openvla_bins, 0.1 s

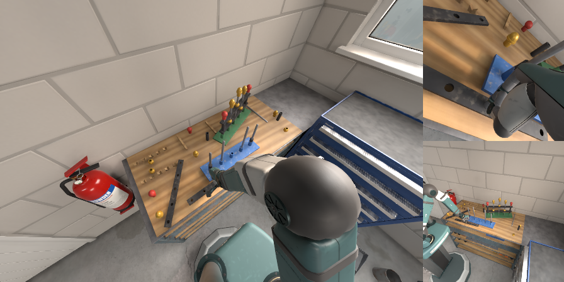R 21 218 746, 6 69 72, -38 -65 65, 0, tips 21 44 80, 18 46 124, 6 44 75. Base. Head 53 54. Camera 763, 0 -58 -81

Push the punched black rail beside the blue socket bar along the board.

121 133 125 128 126 124 0 128 128 128 128 127 128 128 128 128 128 128 128 128 128
